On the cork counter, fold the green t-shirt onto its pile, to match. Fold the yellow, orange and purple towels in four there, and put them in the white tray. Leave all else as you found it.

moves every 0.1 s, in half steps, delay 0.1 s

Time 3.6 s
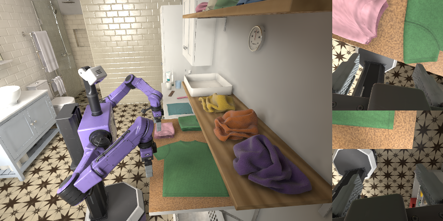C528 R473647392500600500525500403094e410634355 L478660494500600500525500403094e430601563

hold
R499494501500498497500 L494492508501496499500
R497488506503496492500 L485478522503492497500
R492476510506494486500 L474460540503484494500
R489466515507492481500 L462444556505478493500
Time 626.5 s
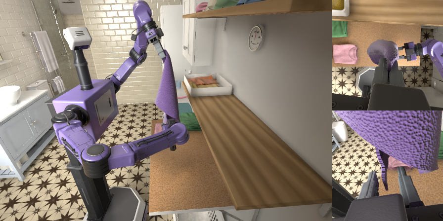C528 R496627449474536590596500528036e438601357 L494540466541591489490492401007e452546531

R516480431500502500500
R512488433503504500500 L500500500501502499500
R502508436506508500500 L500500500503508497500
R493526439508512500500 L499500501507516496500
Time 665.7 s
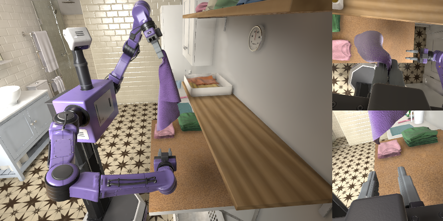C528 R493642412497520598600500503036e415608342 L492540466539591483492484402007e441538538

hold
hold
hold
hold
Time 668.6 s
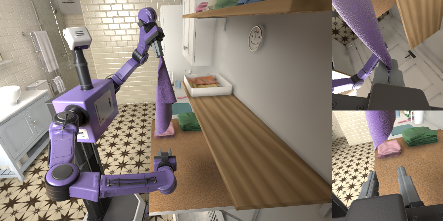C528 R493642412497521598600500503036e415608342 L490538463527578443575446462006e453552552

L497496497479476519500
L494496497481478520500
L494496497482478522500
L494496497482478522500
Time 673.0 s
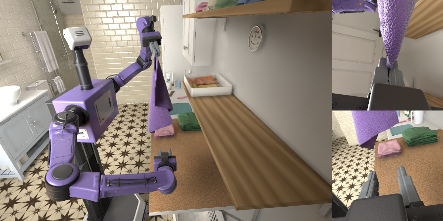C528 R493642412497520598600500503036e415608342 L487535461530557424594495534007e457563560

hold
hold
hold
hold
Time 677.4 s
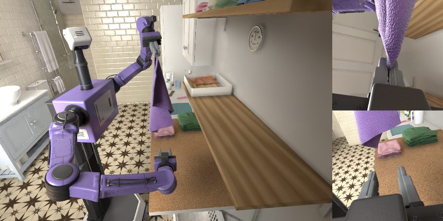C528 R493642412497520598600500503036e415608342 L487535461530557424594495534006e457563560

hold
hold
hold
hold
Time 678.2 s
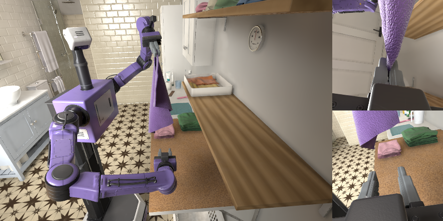C528 R493642412497520598600500503036e415608342 L487535461531557424594495534006e457563560

hold
hold
hold
hold
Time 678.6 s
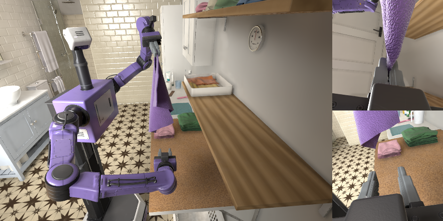C528 R493642412497520598600500503036e415608342 L487535461531557424594495534006e457563560

hold
hold
hold
hold
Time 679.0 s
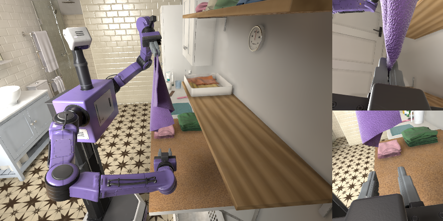C528 R493642412497520598600500503036e415608342 L487535461531557424594495534006e457563560

hold
hold
hold
hold
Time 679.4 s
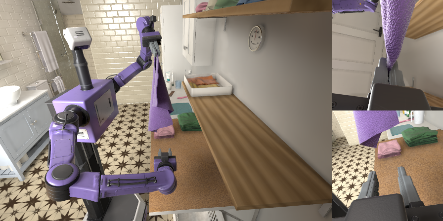C528 R493642412497520598600500503036e415608342 L487535461531557424594495534006e457563560

hold
hold
hold
hold
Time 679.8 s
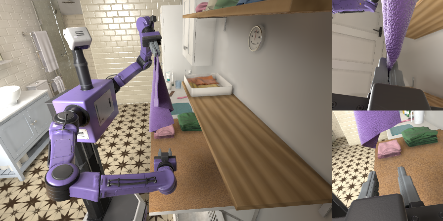C528 R493642412497520598600500503036e415608342 L487535461531557424594495534006e457563560

hold
hold
hold
hold
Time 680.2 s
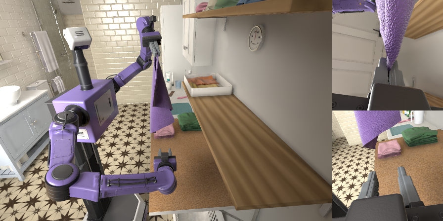C528 R493642412497520598600500503036e415608342 L487535461531557424594495534006e457563560

hold
hold
hold
hold
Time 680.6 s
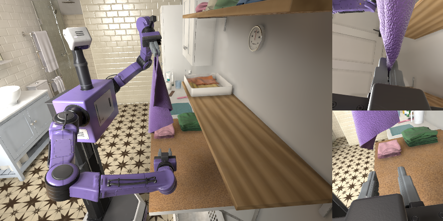C528 R493642412497520598600500503036e415608342 L487535461531557424594495534006e457563560

hold
hold
hold
hold
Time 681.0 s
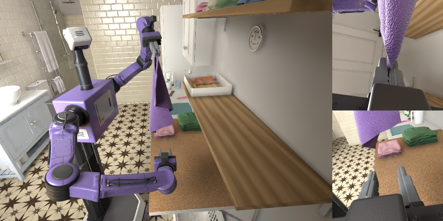C528 R493642412497520598600500503036e415608342 L487535461531557424594495534006e457563560

hold
hold
hold
hold
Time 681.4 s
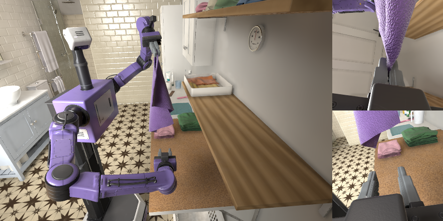C528 R493642412497520598600500503036e415608342 L487535461531557424594495534007e457563560

hold
hold
hold
hold
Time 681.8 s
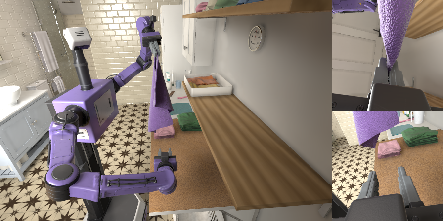C528 R493642412497520598600500503036e415608342 L487535461531557424594495534007e457563560

hold
hold
hold
hold
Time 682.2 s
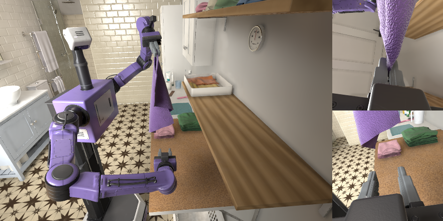C528 R493642412497520598600500503036e415608342 L487535461531557424594495534007e457563560

hold
hold
hold
hold
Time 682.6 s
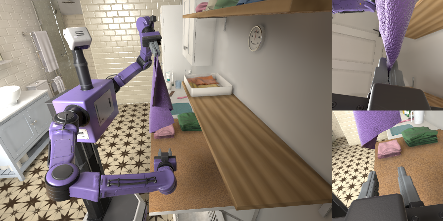C528 R493642412497520598600500503036e415608342 L487535461531557424594495534007e457563560

hold
hold
hold
hold
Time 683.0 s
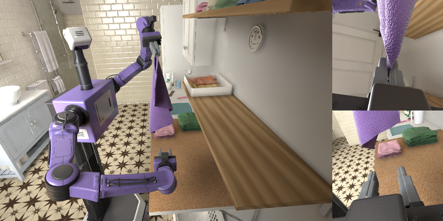C528 R493642412497520598600500503036e415608342 L487535461531557424594495534007e457563560

hold
hold
hold
hold
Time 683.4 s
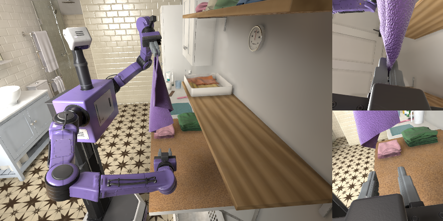C528 R493642412497520598600500503036e415608342 L487535461531557424594495534007e457563560

hold
hold
hold
R500500503500498500510 L496502501
R500500506500494500500 L493504501
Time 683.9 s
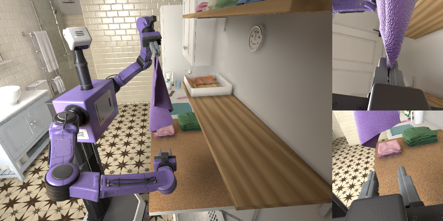C528 R493642412497520598600500503036e415608342 L487535461531557424594495534007e457563560

R498502510500492500500 L489506499
R498502513500490500500 L486508499
R496504514501488501500 L483510499
R496502514501488501500 L483508499
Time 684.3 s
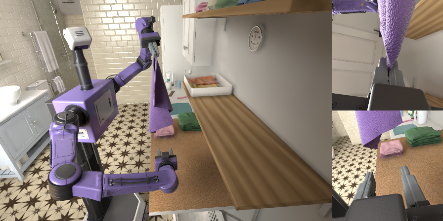C528 R493642414492520598600500508046e418609344 L485536461531557424594495534007e457564562

R496504514500488500500 L483508499
R496502514500488500500 L484508501
R496502514500488500500 L483510499
R496502514500488500500 L483508499
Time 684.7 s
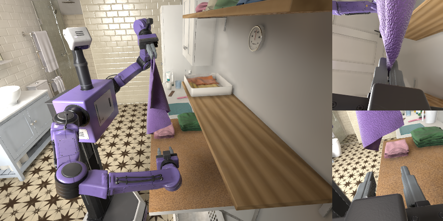C528 R492642416486520597599500514046e421609345 L483538460531557424594495534007e457565562

R498504513500488500500 L483508499
R496504514500488500500 L483508499
R496504514500488500500 L483510499
R498502515500488500500 L483510499
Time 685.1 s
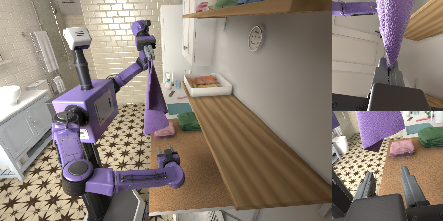C528 R492643418479520596598500522046e424610347 L480539460531557424594495534007e457565564

R498502513500488500500 L484510501
R498502513500488500500 L484508501
R498502513501490501500 L486508499
R496502514501488501500 L485508498
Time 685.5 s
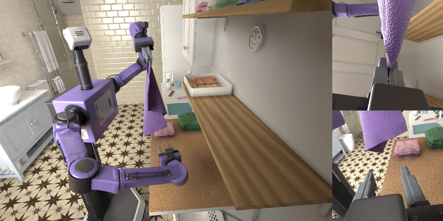C528 R491644421471520594596500529046e428610350 L477541460531557424594495534007e456566565

R496504514500488500500 L485510498
R496504514500488500500 L483510499
R498504513500490500500 L483510499
R496502514500488500500 L483508499
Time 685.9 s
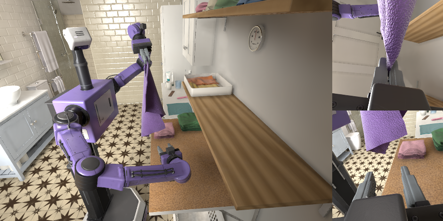C528 R491644423464519591593500537046e432611354 L474543460531557424594495534007e456567566

R498502513500488500500 L483508499
R496502514500488500500 L483508499
R498504513500488500500 L483510499
R496504514500488500500 L483508499
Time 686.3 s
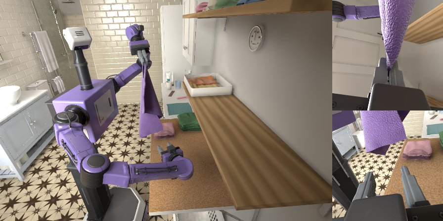C528 R490645425458519589591500542046e435611356 L472545460531557424594495534007e456567566

R498504513501488501500 L483510499
R498502513501488501500 L484508501
R497502511500488500500 L483510499
R498502513500488500500 L483508499
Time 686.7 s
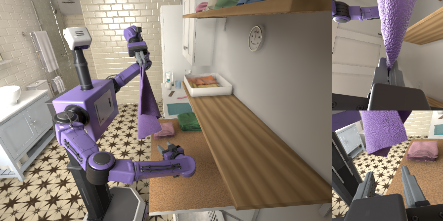C528 R490645428452518586587501549046e438612360 L469546459531557424594495534007e455567567

R498504513500488500500 L483508499
R496504514500488500500 L483508499e504506499
R495504512500488500500 L485510498
R497502511500488500500 L485510498
